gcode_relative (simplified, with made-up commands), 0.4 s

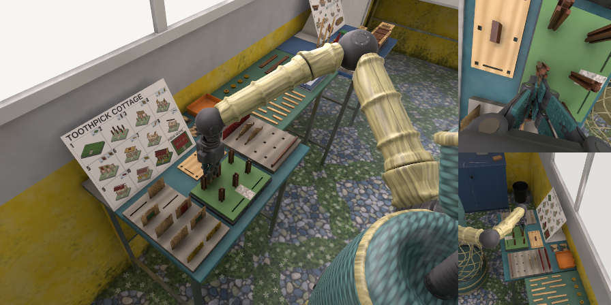R 677 -97 84, 0 0 -100, -100 -9 0, 3. Camera 193 370 890, 45 -52 -72, -74 -68 3

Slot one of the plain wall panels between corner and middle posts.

G91 G1 X-0.7 Y0.1 Z-0.8 A0.0 B0.0 C0.0 S14.3
